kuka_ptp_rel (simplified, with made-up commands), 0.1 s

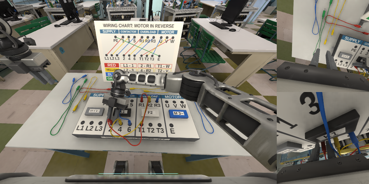R joints 70 -4 -93 65 -62 83 -97, 296 126 72, -67 23 -70, -33 -94 0, 21. L joints 82 74 -72 100 -91 100 -154, 414 400 213, 0 1 -100, 0 -100 -1, 21. Torso joints 425. Base. Head 0 50. Camera 117 0 494, 64 0 -77, 0 -100 0

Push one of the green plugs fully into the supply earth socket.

R: PTP_REL {A1 0.83, A2 -0.01, A3 0.66, A4 -1.49, A5 0.58, A6 1.53, A7 -0.89}
L: PTP_REL {A1 -0.62, A2 -1.04, A3 0.09, A4 -1.86, A5 -0.97, A6 -2.30, A7 -1.39}
